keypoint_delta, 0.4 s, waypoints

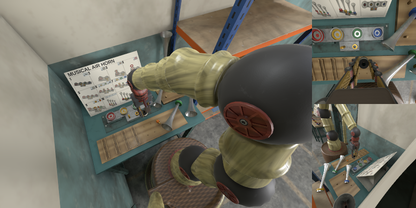R -65 660 341, 2 100 1, 89 -2 45, 30. Camera 774, 0 86 51, 100 0 0

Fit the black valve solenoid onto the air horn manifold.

R401511505500498501490500496
